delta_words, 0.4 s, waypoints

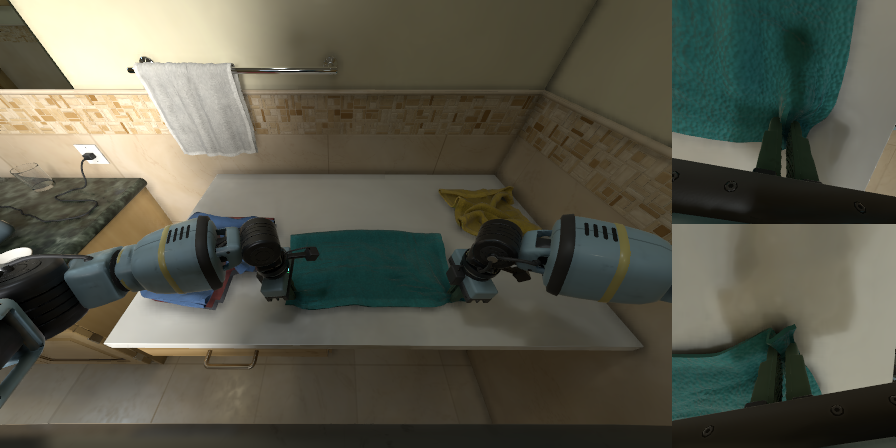R 300 533 270, -1 100 1, 1 1 -100, 6. L -114 533 274, 14 99 1, 0 1 -100, 7. Base. Head 0 46. Camera 1329, 0 72 70, 100 0 0

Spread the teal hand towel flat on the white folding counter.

R right 2 up 8 away 2 tipaway 0 close 6 L up 8 away 2 tipaway 0 open 1 B500500500 E498500
